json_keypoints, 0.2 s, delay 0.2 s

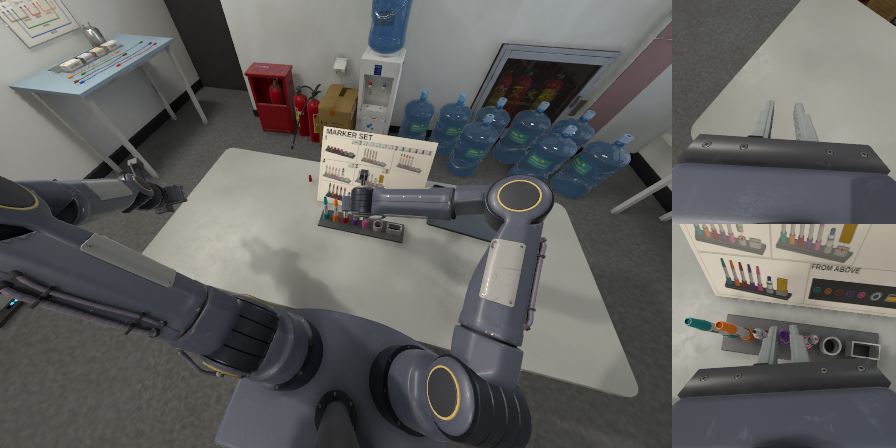R 550 67 125, 57 12 -81, 21 -98 0, 14. L 370 626 205, 52 33 -79, 54 -84 0, 26. Base. Head 14 56. Camera 40 19 760, 54 13 -83, 24 -97 0
{"right": {"points": [481.8, 52.3, 223.0, 546.5, 83.7, 125.4, 553.8, 50.2, 125.5]}, "left": {"points": [308.1, 587.1, 300.1, 382.6, 607.1, 205.4, 357.7, 645.8, 205.2]}, "base": [0.0, 0.0, 0.000], "head": [0.245, 0.977]}

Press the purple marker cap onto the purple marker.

{"right": {"points": [482.7, 52.1, 237.7, 548.1, 76.6, 139.5, 552.4, 56.7, 139.6]}, "left": {"points": [308.6, 587.0, 300.6, 383.1, 607.0, 205.8, 358.2, 645.8, 205.7]}, "base": [0.0, 0.1, 0.000], "head": [0.243, 0.977]}
